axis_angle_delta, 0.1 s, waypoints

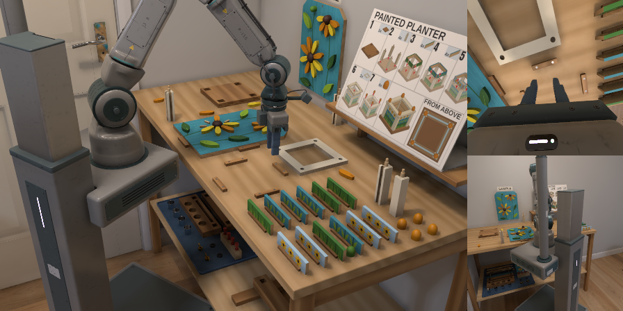R 314 -349 78, 0 0 -100, -67 -74 0, 32. Base. Camera -777 -992 739, 72 51 -48, 58 -82 -1

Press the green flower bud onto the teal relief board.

position: -5.6 -8.7 -0.1; rotation: -0.05 -0.01 1.00 4.3
base: 0.0 0.0 0.0
